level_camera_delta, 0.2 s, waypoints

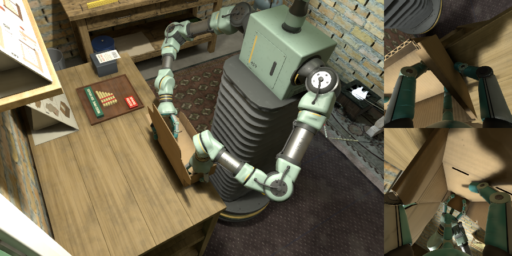R -35 1005 719, 11 54 -83, 99 3 15, 91, tips 0 -54 147, 47 27 147, -46 27 147. L 103 1033 546, 0 100 0, 48 0 -88, 45, tips 0 22 146, 26 -19 148, -32 -19 147. Base. Camera 1860, 6 79 61, 100 -7 0

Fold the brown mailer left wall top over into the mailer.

R501511502500500501519t500503500i531506495m500501500 L500501498500500500455t500478489i470521482m529517487 B500500500
